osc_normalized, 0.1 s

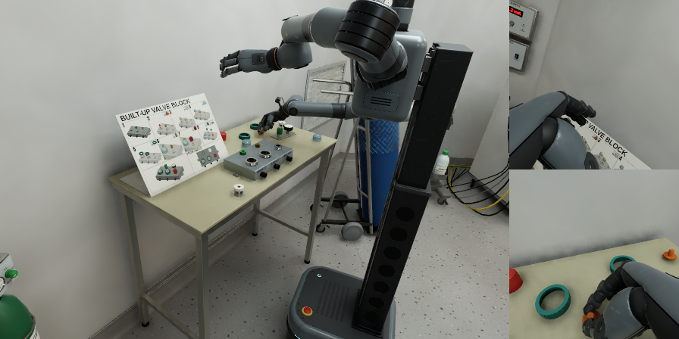R 582 -311 887, 32 54 -77, 73 -67 -17, 0, tips 16 35 123, 24 55 125, 6 44 66, -13 41 58. L 489 166 1289, 62 -62 -48, -74 -66 -11, 96, tips 17 13 122, 29 -106 123, 6 -107 125, -18 -107 121. Base. Camera 31 1163 1493, 32 -82 -47, -92 -39 5

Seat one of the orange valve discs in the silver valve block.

[-0.028, 0.093, 0.063, -0.007, 0.010, 0.027, 1.00, 0.003, 0.000, 0.006, 0.000, 0.000, 0.000, 0.000, 0.006, 0.002, 0.000, 0.000, 0.000, 0.000, 0.000, 0.000, 0.000, 0.000, 0.000, -1.00, 0.000, 0.000, 0.000, 0.000, 0.000, 0.000, 0.000, 0.000, 0.000, 0.000, 0.000, 0.000, 0.000, 0.000, 0.000]
